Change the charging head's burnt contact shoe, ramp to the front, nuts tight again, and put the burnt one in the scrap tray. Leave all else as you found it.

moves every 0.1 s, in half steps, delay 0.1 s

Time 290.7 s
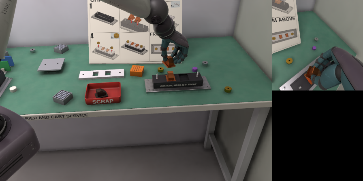C535 R531608457486598515591507540017t515529624i521562625m504561626r487555622l472557610e440513409

R568564501499564496500t500513496i499493498m500492496
R537566502499536496500
R511548502
hold
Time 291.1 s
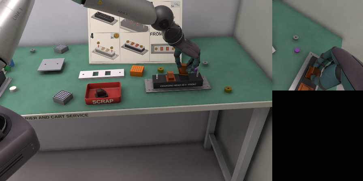C535 R543618457493598519600506506017t515529624i520561625m504561625r487555622l472557610e439529424

hold
hold
hold
hold
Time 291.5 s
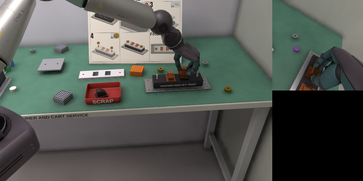C535 R543620457494598519600505505017t515529624i520561625m504561625r487555622l472557610e440532425

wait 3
R497498499
hold
hold
R500502500498496501500
R501506502496492501500
R503508501497492503500
R502508499
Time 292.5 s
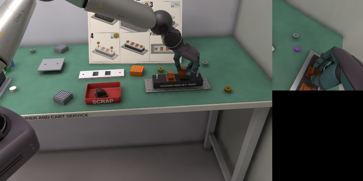C535 R543621457494598518600505506017t515529624i520561625m504561625r487555622l472557610e440532425

R501506497501498502500
R501504497
R502502495t499514496i500494498
R506500492
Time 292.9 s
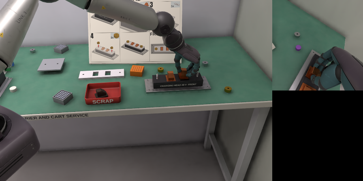C535 R543622457492598517599507508017t515529624i520561625m504561625r487555622l472557610e442533425

R507498491
R507498491
R506500492
hold
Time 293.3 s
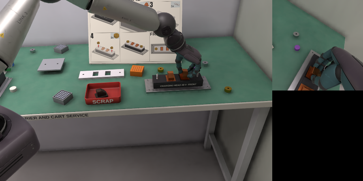C535 R544623456492598517599507508017t515529624i521561625m504561625r487555622l472557610e443533424

R499504496496500495500
R496508499492500488500
R492510503488500483500
R491508503487500481500
